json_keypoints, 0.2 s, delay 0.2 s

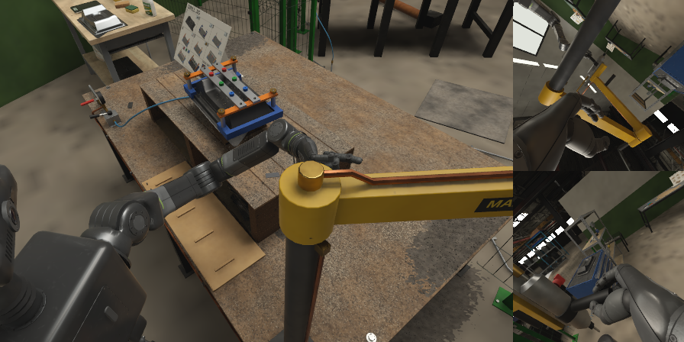R 564 -224 566, 73 62 -29, 65 -76 0, 16, tips 15 34 123, 21 62 125, 4 68 126, -12 61 122, -28 63 109. L 499 421 557, 96 -13 26, 13 99 0, 35, tips 15 -22 125, 24 -72 126, 6 -72 126, -10 -40 66, -22 -39 60. Base. Camera 424 -109 1090, -19 66 -73, 98 21 -5
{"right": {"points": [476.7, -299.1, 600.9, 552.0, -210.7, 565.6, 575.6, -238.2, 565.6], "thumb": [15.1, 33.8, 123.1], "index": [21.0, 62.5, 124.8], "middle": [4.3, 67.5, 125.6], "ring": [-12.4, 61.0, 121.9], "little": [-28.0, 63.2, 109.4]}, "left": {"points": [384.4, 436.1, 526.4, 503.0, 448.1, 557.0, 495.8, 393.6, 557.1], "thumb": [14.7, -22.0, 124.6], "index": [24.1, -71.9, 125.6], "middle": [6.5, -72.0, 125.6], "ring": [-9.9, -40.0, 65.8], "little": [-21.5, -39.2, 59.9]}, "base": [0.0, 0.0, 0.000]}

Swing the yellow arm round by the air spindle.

{"right": {"points": [478.2, -297.6, 599.3, 558.8, -215.6, 563.4, 572.6, -231.8, 563.4], "thumb": [17.2, 53.4, 115.8], "index": [20.7, 52.3, 120.5], "middle": [4.9, 52.0, 118.6], "ring": [-12.3, 61.1, 121.9], "little": [-28.0, 63.3, 109.4]}, "left": {"points": [385.1, 436.5, 525.8, 503.7, 448.5, 556.6, 496.5, 394.1, 556.6], "thumb": [14.8, -22.0, 124.7], "index": [24.0, -72.0, 125.5], "ring": [-9.9, -39.9, 65.8], "little": [-21.4, -39.2, 59.9]}, "base": [9.4, -6.4, 0.011]}
